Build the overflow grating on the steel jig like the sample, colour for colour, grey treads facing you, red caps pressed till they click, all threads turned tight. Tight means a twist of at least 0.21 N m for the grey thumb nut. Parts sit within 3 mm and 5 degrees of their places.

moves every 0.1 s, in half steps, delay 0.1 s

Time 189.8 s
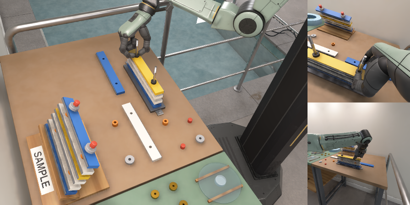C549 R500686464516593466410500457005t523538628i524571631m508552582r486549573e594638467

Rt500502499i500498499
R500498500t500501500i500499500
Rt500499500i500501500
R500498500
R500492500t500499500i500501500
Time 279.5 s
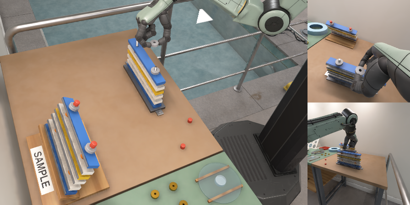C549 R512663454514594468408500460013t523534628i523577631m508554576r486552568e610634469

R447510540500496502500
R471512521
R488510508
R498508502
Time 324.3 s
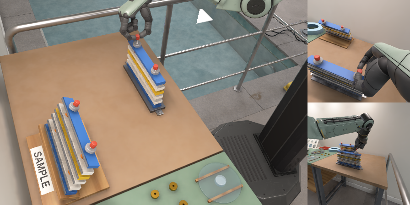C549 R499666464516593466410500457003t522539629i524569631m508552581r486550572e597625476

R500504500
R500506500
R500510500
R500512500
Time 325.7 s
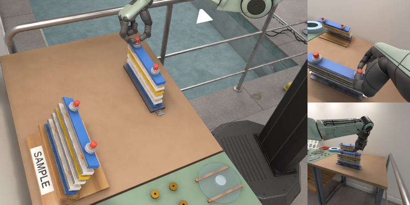C549 R499669464516593466410500457004t523538629i524570631m508552581r486550572e597625476

R500492500t500499500i500501500
R500486500t500496500i499503499
R500480500t500493501i499508499m500500503r500499502
R500482500t500496500m500500506r500499505
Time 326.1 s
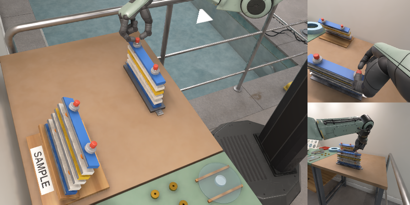C549 R499667464516593466410500457009t522535629i524573631m508552581r486550572e597625476

R500488500t500499500m500500506r500499506
R500494500t500502499i500501500m500500505
Rt500502500r500499503
Rm500500502
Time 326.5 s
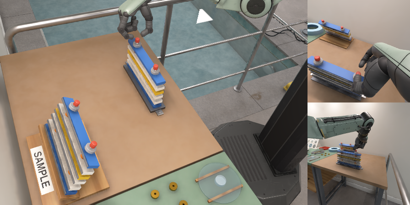C549 R499664464516593466410500457013t522533629i523579631m508552588r486549579e597625476

hold
Rt500501500i500498500
Rt500504500i501495500
R500502500
Rt500504500i501495500
Ri500495500
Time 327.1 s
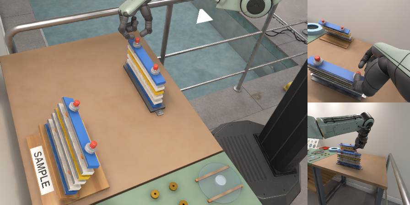C549 R499665464516593466410500457008t522536629i524575631m508552589r486548580e597625476

Rt500502500i500495500
Rt500502500i500495500
Rt500502500i501495500
Rt500504500i501495500
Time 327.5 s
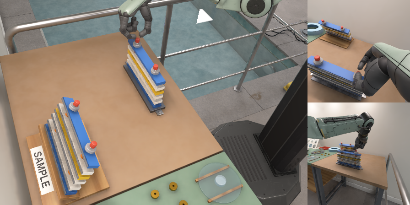C549 R499665464516593466410500457002t523539629i524569631m508552589r486548580e597625476

R500504500t500505500i501495500
R500508500t500505500
R500510500t500505500i500498500
R500512500t500504500
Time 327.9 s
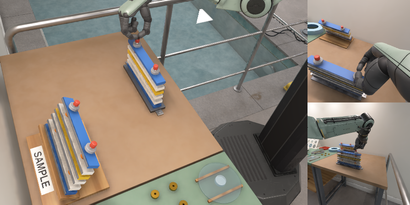C549 R499665464516593466410500457000t523544629i525564631m508552589r486548580e597625476

R500516498t499504500
R500518498
hold
Rt499503501
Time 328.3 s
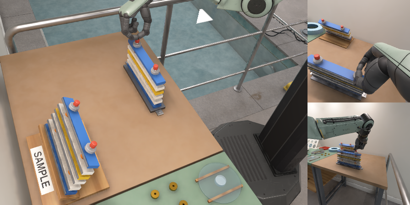C549 R500666464516593466410499457000t523547628i525563631m508552589r486548580e597625476

Rt499502499i500496498
Rt500509495i502489494m500500497r500501497
R498514498t501512493i503487492r500500496
R500504498t499504500i500497499r500500498
R504488501500500502500t496487509i497518508m500500501r500500502
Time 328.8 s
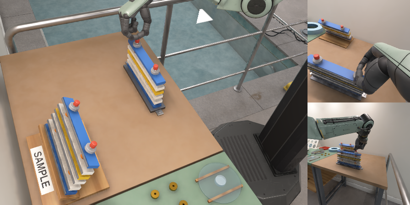C549 R500666464516593466410499457000t523548627i525561630m508552587r486548576e597625476

R516466509496504511500t496472511i495530509m500500503r500500503
R532448523490510520500i495531508
R550446535486512528500t497481504r500500501
R559452543483512531500
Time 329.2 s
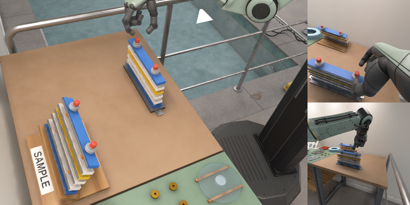C549 R504658467504592461408487462030t519523638i520592640m508552589r486548579e604629477

R554468537485512525500t499496501
R537480528491508516500
R518490514494504507500t502499500
R505498503498500502500
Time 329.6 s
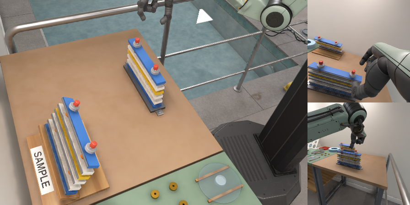C549 R513651475485588454410469471038t518517639i520595640m508552589r486548579e620636476

hold
hold
hold
hold
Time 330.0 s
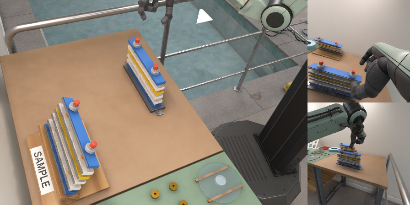C549 R513651475485587454410468470038t519516639i520595640m508552589r486548579e620637476

hold
hold
hold
hold
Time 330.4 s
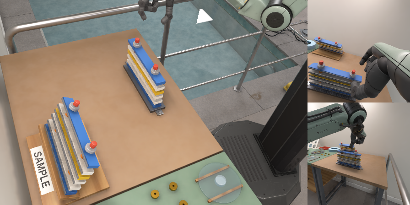C549 R513651475485587454410469470038t519516639i520595640m508552589r486548579e620637476

hold
hold
hold
hold
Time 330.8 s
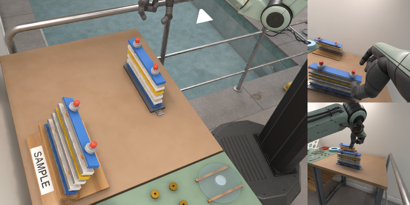C549 R513651475485587454410469470038t519516639i520595640m508552589r486548579e620637476

done
